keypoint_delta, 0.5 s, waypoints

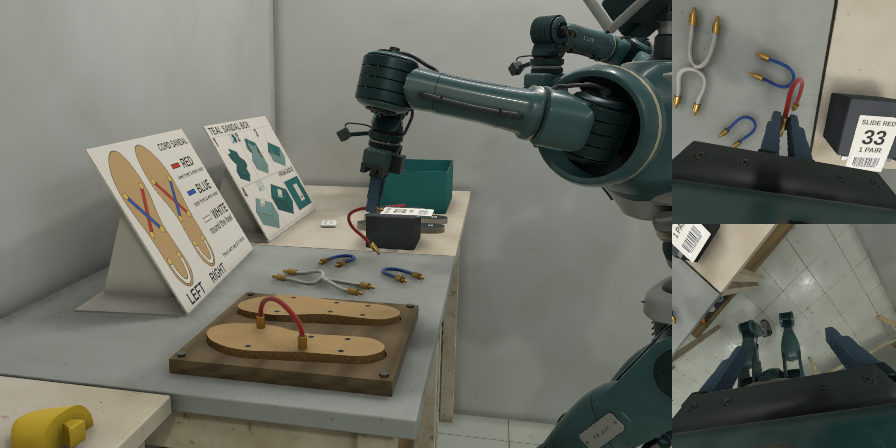R 448 115 1466, 0 100 0, 68 0 74, 110. L 75 257 1342, -16 99 6, 36 0 93, 11. Base. Camera 375, 0 21 98, 100 0 0

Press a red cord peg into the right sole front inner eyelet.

R500500500 L406476550483501460518501479
